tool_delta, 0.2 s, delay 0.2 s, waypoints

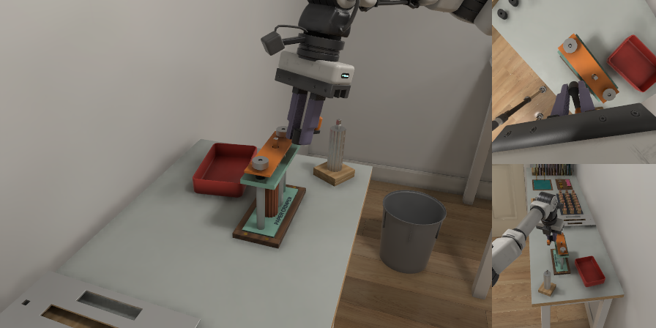R 79 287 603, -20 97 -16, -66 -1 75, 18. Base. Camera 451, -1 49 87, 100 2 0

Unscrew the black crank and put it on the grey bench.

R483481552473510588482 B500500500
